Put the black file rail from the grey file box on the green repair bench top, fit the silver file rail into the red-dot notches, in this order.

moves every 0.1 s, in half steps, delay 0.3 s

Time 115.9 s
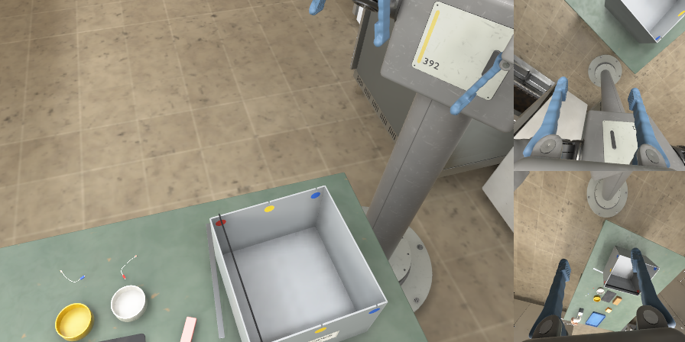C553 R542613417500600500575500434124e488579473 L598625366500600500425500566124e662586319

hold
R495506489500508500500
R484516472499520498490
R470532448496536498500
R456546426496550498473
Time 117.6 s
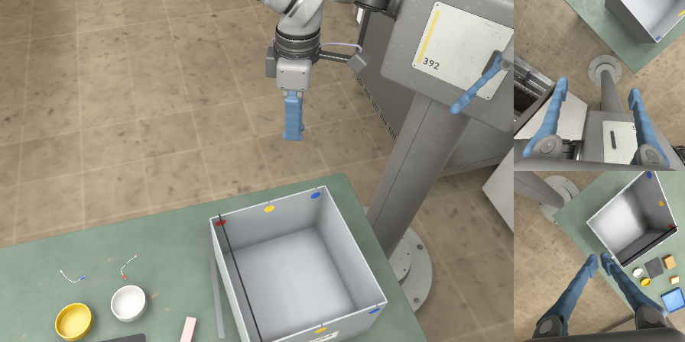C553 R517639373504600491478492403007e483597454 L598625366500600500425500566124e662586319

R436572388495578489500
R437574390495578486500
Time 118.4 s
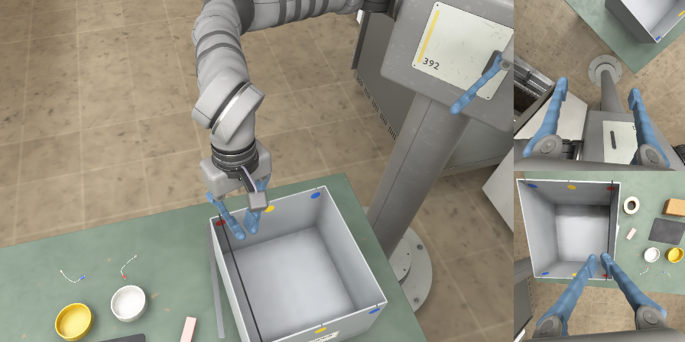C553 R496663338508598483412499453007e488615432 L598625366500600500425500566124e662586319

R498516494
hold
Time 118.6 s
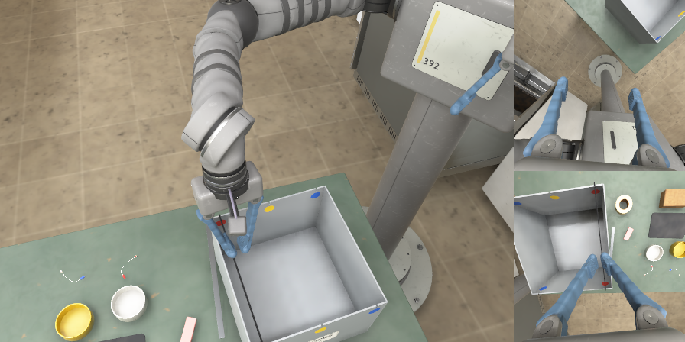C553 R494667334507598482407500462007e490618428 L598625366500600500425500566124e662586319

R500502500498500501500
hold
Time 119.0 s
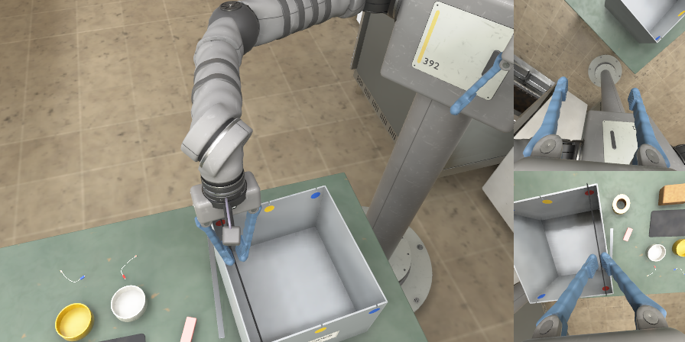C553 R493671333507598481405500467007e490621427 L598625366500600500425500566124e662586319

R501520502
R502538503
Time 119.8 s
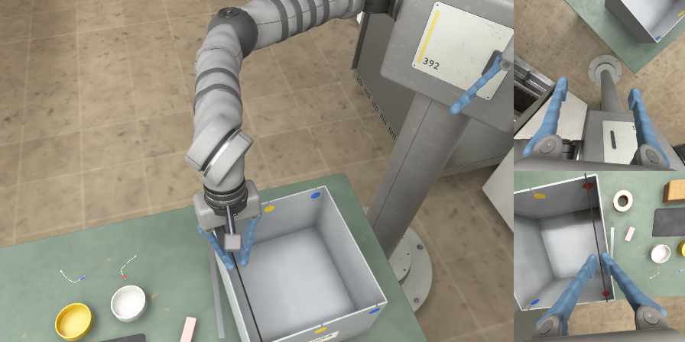C553 R493678333507598481406500467007e490625429 L598625366500600500425500566124e662586319

hold
hold
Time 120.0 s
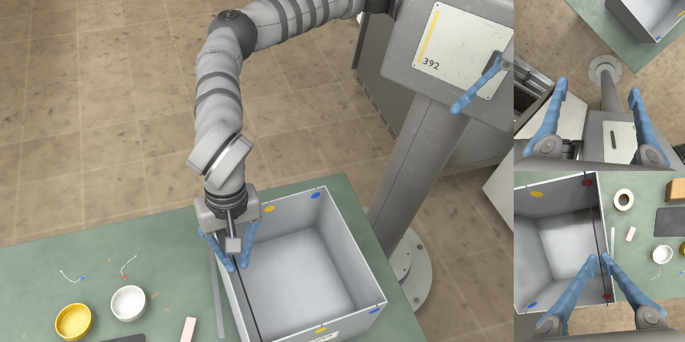C553 R493681333507598481406500467006e489626429 L598625366500600500425500566124e662586319

hold
R497502500500500500494
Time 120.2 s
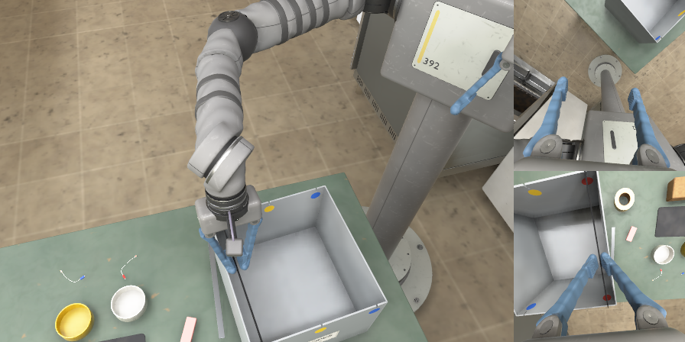C553 R493682333507598481406500467006e489627429 L598625366500600500425500566124e662586319

hold
hold
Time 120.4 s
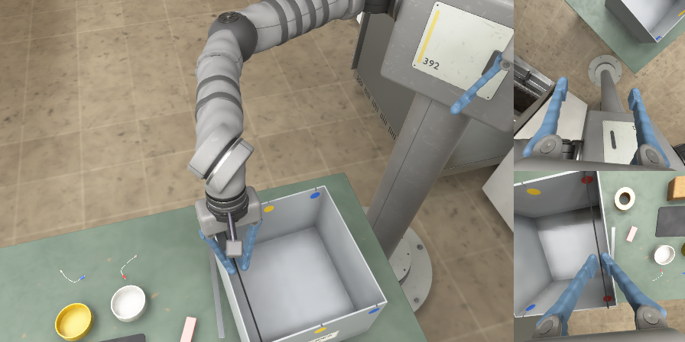C553 R493682333507598481406500467006e489628429 L598625366500600500425500566124e662586319

hold
hold
hold
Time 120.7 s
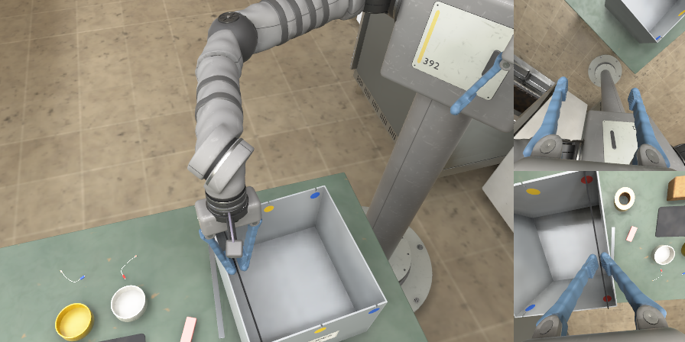C553 R493682333507598481406500467006e489628429 L598625366500600500425500566124e662586319

R500490500
R500478500
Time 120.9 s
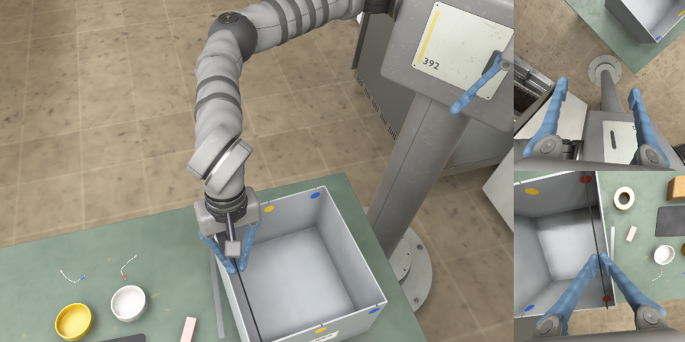C553 R493683333506598481405500467000e489628429 L598625366500600500425500566124e662586319

R500464500499496498500
R500454500499490498500
R501436502496480498500e498472501
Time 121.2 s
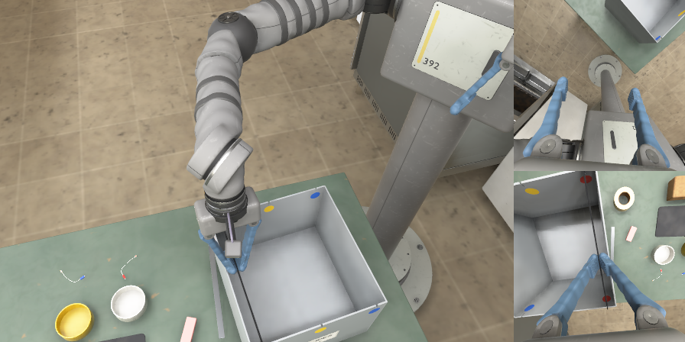C553 R493683333507598481406500467000e489628429 L598625366500600500425500566124e662586319

R506422508494470499500
R519422533494462499500
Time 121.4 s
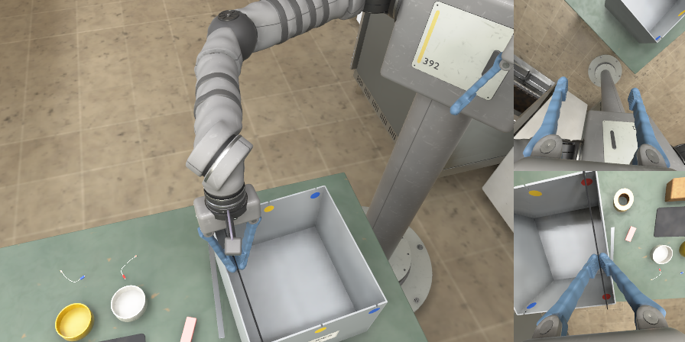C553 R493680333507598480406500467000e489626429 L598625366500600500425500566124e662586319

R532432561494458499500
R544450587492454499500
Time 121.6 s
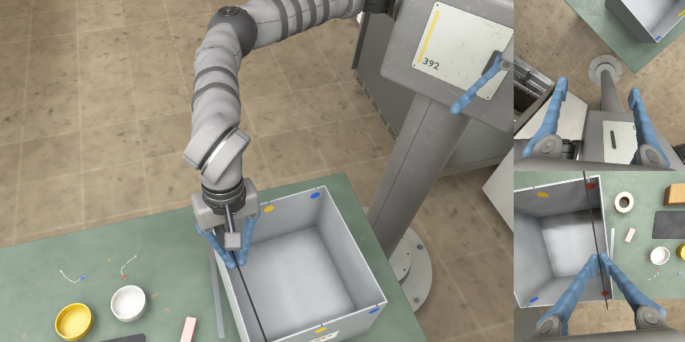C553 R493677333508598480407500464000e489624429 L598625366500600500425500566124e662586319

R549466601492452499500
R552480608492452499500
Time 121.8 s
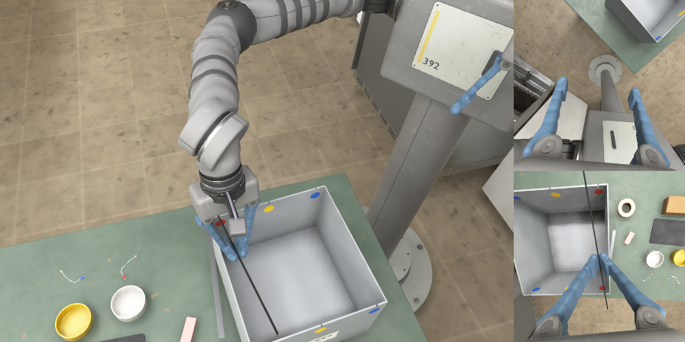C553 R494669335510597479411499454000e489621430 L598625366500600500425500566124e662586319

R554490612494452499500
R556498610494452499500
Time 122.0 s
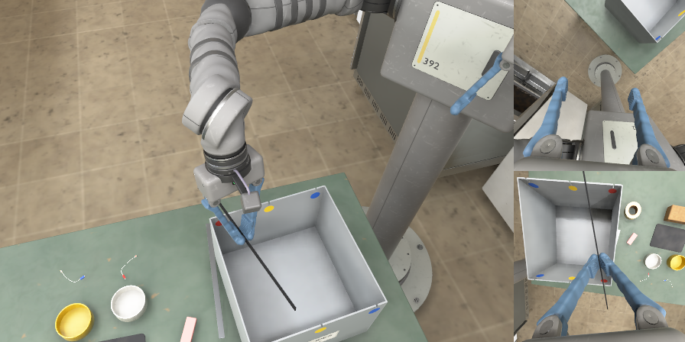C553 R496665339512597479416498446000e485619436 L598625366500600500425500566124e662586319

R556506610494452499500
R554518609493452500500
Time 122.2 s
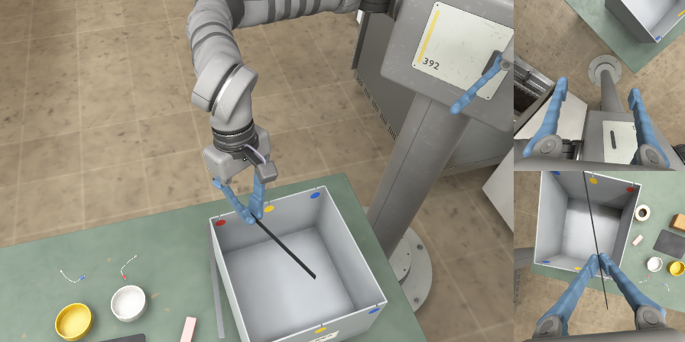C553 R501662349515596477426496433000e482619445 L598625366500600500425500566124e662586319

R553528607493452500500
R549546601491452501500
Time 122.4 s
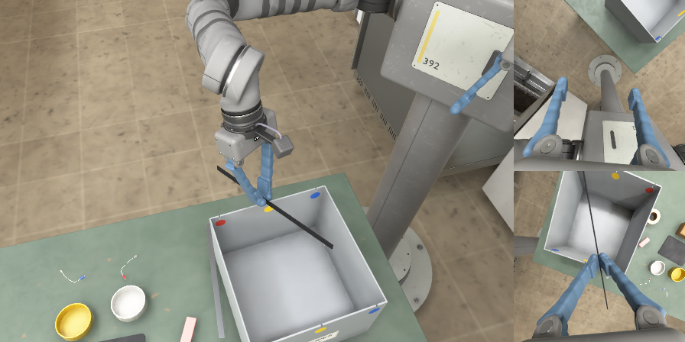C553 R506661358518596478436494424000e479620452 L598625366500600500425500566124e662586319

R544562591491452501500
R537584577492452503500
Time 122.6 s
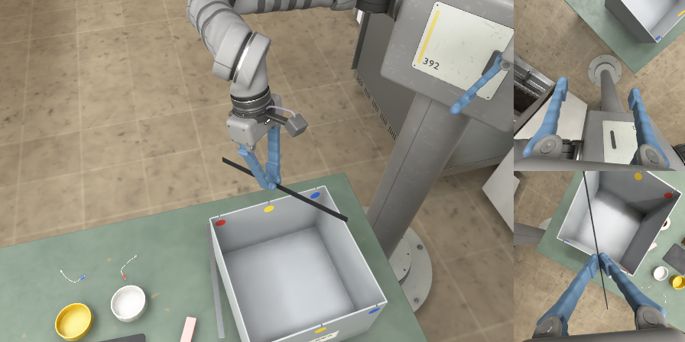C553 R509662365520596478444492418000e477621460 L598625366500600501425500566124e662586319

R529598560492452503500
R521610542492452503500
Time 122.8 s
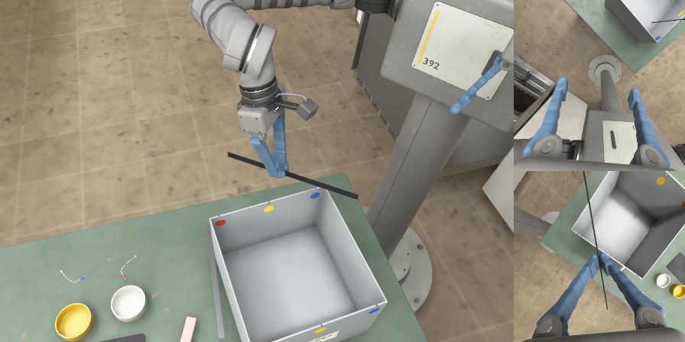C553 R514665375522595478459489410000e476623467 L598625366500600500425500566124e662586319

R513614525491452504500
R508618514489452505500
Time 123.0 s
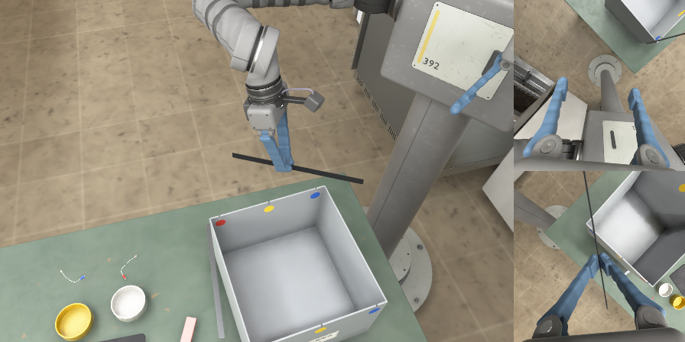C553 R517671382524595479471486405000e476626474 L598625366500600500425500566124e662586319

R505620506489454508500
R500620503489454508500
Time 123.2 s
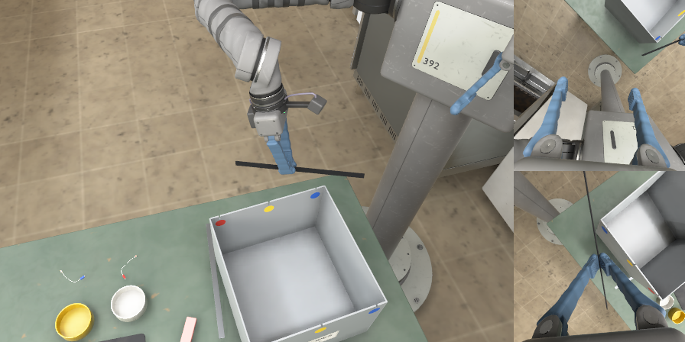C553 R519680386526595480484484403000e476630478 L598625366500600500425500566124e662586319

R501618502489456508500
R500608500490462507500
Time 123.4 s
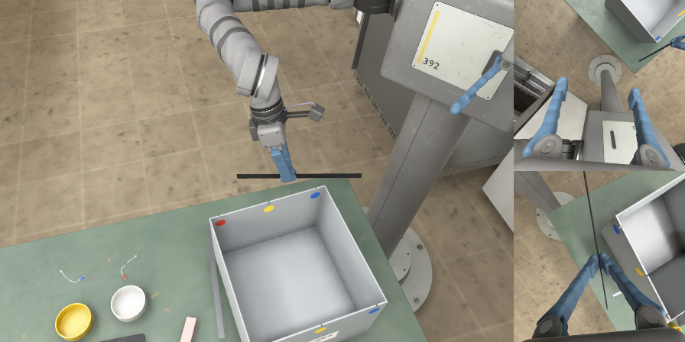C553 R520690388528594482498481402000e477634479 L598625366500600500425500566124e662586319

R501594502492470506500
R500572500494480505500
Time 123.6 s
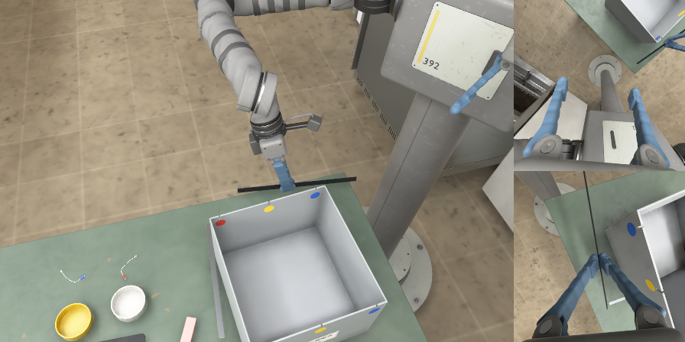C553 R520699388528594482511478403000e477637479 L598625366500600500425500566124e662586319

R498554501
R500538500
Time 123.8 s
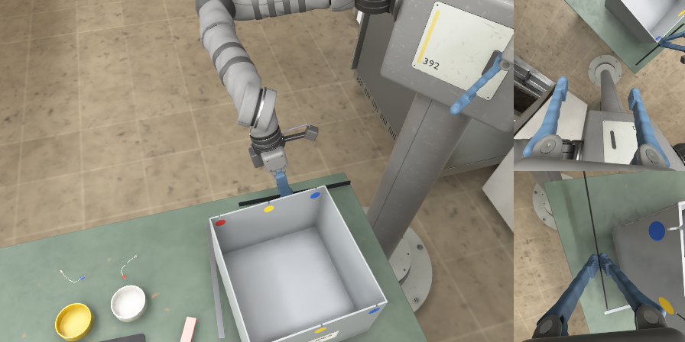C553 R520709388528594483523476406000e478641479 L598625366500600500425500566124e662586319

R500530500500500500510
R500518500500500500503
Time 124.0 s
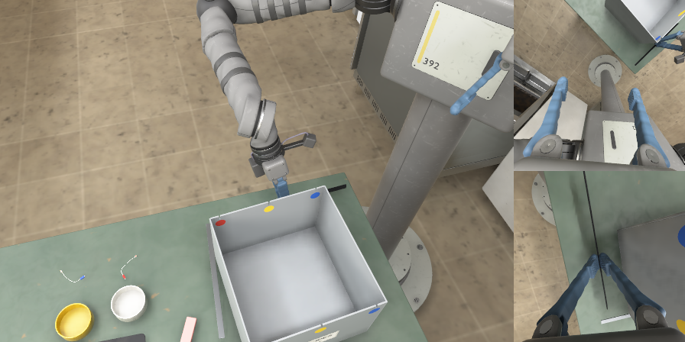C553 R520714388528594483529475408000e478643478 L598625366500600500425500566124e662586319

R500510500
hold
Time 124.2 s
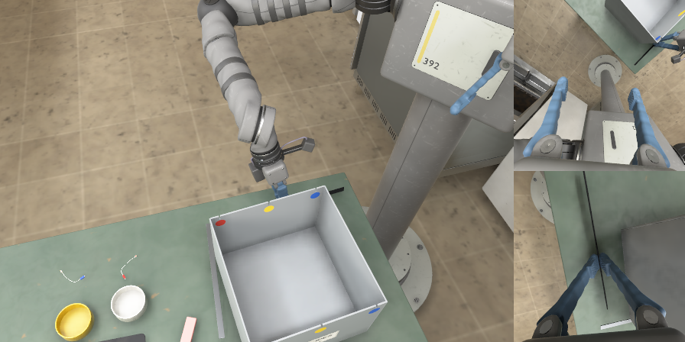C553 R520719388528594483532474409000e479645478 L598625366500600500425500566124e662586319

hold
hold
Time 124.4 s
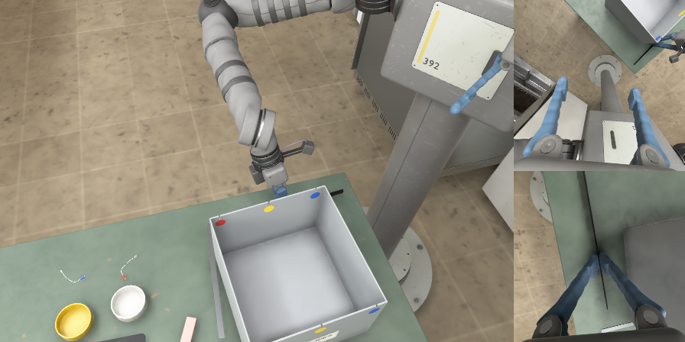C553 R520721388528594483532474409003e479646478 L598625366500600500425500566124e662586319

hold
R500494503
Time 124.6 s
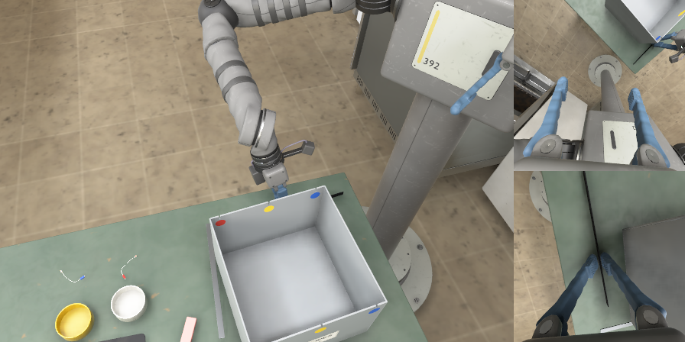C553 R520721388528594483532474409007e479646478 L598625366500600500425500566124e662586319

R497480502502506499500
R487470499503520498500
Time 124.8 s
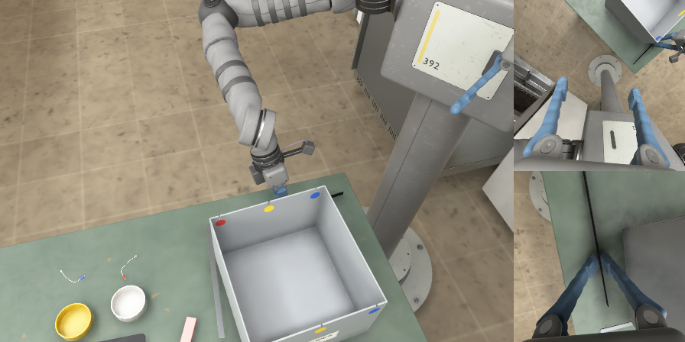C553 R520721388528594483532474409007e479646478 L598625366500600500425500566124e662586319

R477466492506536498500
R459468485508556497500
